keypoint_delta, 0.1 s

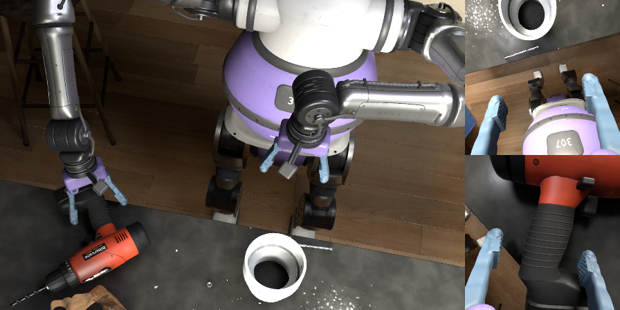R -247 1072 548, 18 93 -32, -90 3 -43, 100. L 167 833 521, 0 100 0, -98 0 18, 100. Camera 1104, 5 83 55, 100 -6 0

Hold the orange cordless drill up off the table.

R501507500499501499499500499 L500500500
